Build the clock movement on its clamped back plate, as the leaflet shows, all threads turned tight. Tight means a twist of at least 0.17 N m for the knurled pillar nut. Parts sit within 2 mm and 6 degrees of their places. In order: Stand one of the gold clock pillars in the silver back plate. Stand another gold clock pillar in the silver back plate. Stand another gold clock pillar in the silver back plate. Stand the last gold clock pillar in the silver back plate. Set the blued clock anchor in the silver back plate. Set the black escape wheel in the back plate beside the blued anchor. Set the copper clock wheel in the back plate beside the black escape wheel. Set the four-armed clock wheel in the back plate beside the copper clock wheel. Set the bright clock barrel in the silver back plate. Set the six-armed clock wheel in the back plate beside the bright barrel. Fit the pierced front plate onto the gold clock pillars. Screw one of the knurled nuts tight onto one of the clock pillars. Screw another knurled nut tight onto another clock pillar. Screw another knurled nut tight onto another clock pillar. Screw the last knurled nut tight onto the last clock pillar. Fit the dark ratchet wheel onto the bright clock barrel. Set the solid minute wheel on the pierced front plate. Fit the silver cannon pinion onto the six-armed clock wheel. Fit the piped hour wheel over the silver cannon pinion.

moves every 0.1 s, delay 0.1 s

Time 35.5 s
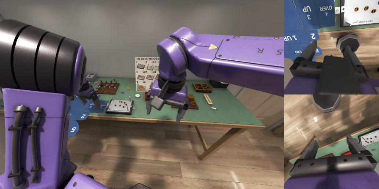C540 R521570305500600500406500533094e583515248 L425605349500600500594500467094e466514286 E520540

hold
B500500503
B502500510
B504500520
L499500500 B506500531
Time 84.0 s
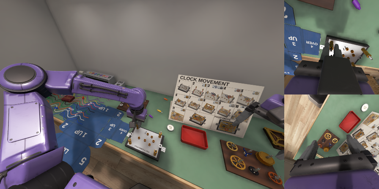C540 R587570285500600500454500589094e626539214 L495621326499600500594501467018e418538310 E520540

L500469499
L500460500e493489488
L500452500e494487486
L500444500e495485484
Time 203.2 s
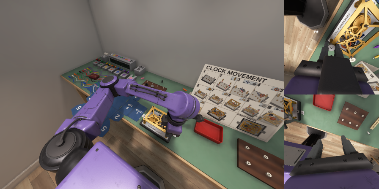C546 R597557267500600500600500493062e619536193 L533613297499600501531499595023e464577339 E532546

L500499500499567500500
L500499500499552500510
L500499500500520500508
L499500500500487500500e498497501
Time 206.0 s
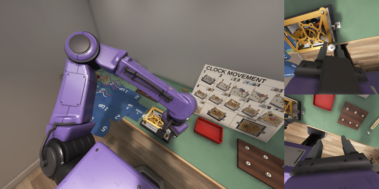C546 R597557267500600500600500493062e619536193 L534614297500600500563500422031e460530325 E532546

L500500500500433500500e505473474
L500500501500445500500
L500500501500465500500
L500500501500482500500
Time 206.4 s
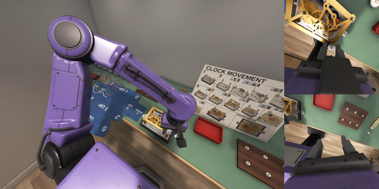C546 R597557267500600500600500493062e619536193 L534614297500600500599500485031e462520316 E532546

hold
hold
hold
L500499499500515500469
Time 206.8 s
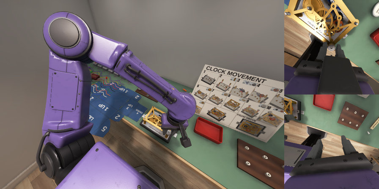C546 R597557267500600500600500493062e619536193 L534614297500600500600500495031e462518313 E532546

L500500499500532500500e497514516
L500500499500551500500
L500500499500564500500e495529530
L500500499500572500500
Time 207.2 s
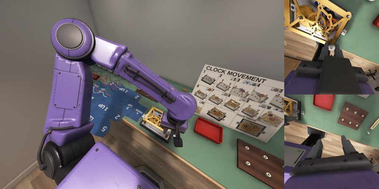C546 R597557267500600500600500493062e619536193 L534614297500600500591500458023e461522317 E532546

L500500499500575500500e496535530
L499500500499576500500
L499500500499577500500e497536524
L499500500500577500500e499536521
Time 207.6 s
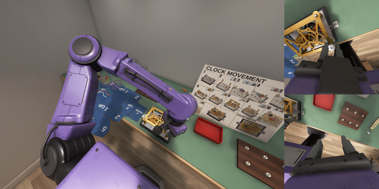C546 R597558267500600500600500493062e619536193 L534614297500600500528500404023e460532327 E532546

L499500500500576500500
L499500500500576500500e501534516
L499500500500576500500
L499500500500576500500e501533513
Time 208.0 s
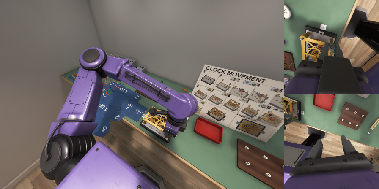C546 R597557267500600500600500493062e619536193 L534614297500600500444500417023e459543333 E532546

L499500500500576500500
L499500501500576500500e502533510
L500500501500576500500
L500500501500577500500e505535507
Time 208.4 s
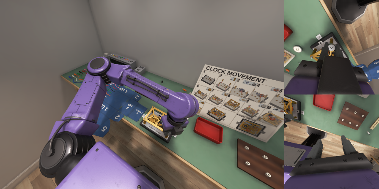C546 R597557267500600500600500493062e619536193 L534614297500600500400500490023e460554337 E532546

L500500501500577500500
L500500501500576500500e506534504
L500500501500576500500
L500499501500576500500e505533502
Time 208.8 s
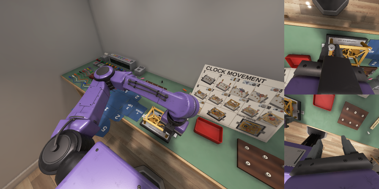C546 R597557267500600500600500493062e619536193 L534614297499600500429499571023e462565339 E532546

L500499500500576500500
L500499500500576500500e507535499
L500499500499576500500
L500499500499577500500
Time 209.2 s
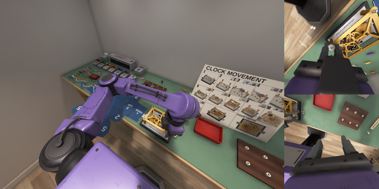C546 R597557267500600500600500493062e619536193 L534614297499600501509499600023e464575339 E532546

L500499500499575499500e506532495
L500499500499567499500
L500499500499553499510
L500499500500522500508
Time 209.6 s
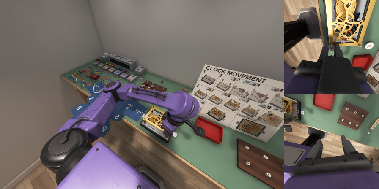C546 R597557267500600500600500493062e619536193 L534614297500600500579500561028e466586338 E532546

L500500499500489500500e501497500
L500501499500460500500
L500500500500442500500
L500500500500433500500e493472505
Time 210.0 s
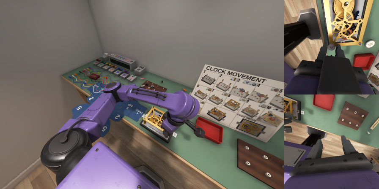C546 R597557267500600500600500493062e619536193 L534614297500600500577500564031e466586338 E532546

L500499500500430500500
L500500500500429500500e494470503
L500500500500428500500
L500500500500428500500e493471501
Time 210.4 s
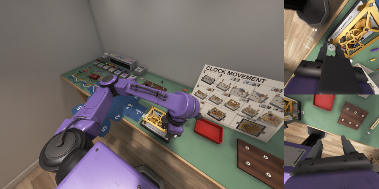C546 R597557267500600500600500493062e619536193 L534614297499600500499500600031e464576339 E532546

L500499500500429499500
L499499500500429499500e494472498
L499499500500429500500
L500500500500429500500e496472496
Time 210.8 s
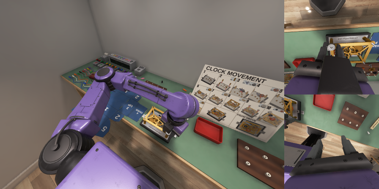C546 R597557267500600500600500493062e619536193 L534614297500600500426500567031e462566339 E532546

L500500500500429500500
L500500500500429500500e497472494
L500499500500428500500
L500499500500428500500e497472492
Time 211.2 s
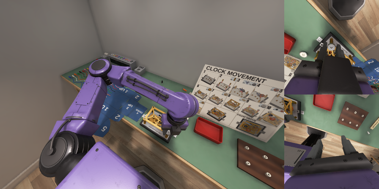C546 R597557267500600500600500493062e619536193 L534614297500600500400500492031e460556337 E532546

L500499500500428500500
L500500500500429500500e498472489
L500500500500430500500
L500500500500438500500e499475489
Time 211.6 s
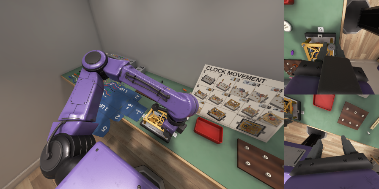C546 R597557267500600500600500493062e619536193 L534614297500600500431500428031e460546334 E532546

L500499500500449500500
L500499500500467500500
hold
L500500500
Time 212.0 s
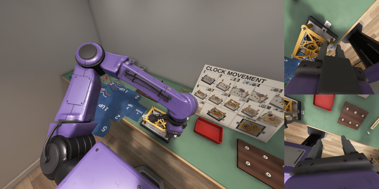C546 R597557267500600500600500493062e619536193 L534614297500600500489500401031e460539331 E532546

hold
hold
L500500500500513500469
L500500500500527500500e499514508
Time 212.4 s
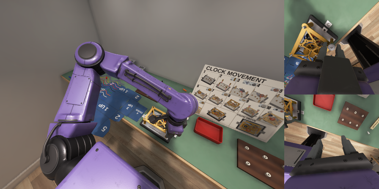C546 R597557267500600500600500493062e620536193 L534614297500600500491500400031e460538330 E532546

L500500500500543500500
L500500500500554500500e501526512
L500500500500561500500
L500500500500564500500
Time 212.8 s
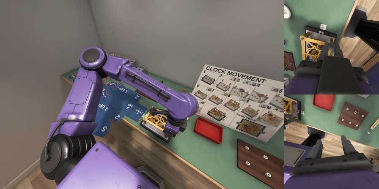C546 R597557267500600500600500493062e619536193 L534614297500600500453500412023e460543333 E532546

L500500500500565500500e501529511
L500500500499565500500
L500500500499565500500
L500500500499564500500e502528507
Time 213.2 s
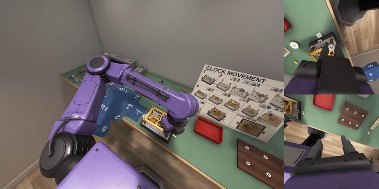C546 R597557267500600500600500493062e619536193 L534614297500600500403500476023e460552336 E532546

L500500500500557500500
L500500500500548500500
L500500500500540500500e503518503
L500500500500536500500
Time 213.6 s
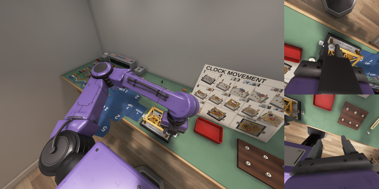C546 R597557267500600500600500493062e619536193 L534614297499600500408500539023e461560338 E532546

L500500500500534500500
L500500500500533500500
L500500500500533500500e503514501
L500501500500533500500
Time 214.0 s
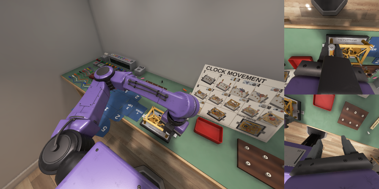C546 R597557267500600500600500493062e619536193 L534614297499600500430500571023e462565339 E532546

L500501500500533500500
L500501500500533500500
L500501500500533500500e502518501
L500500500500494500500
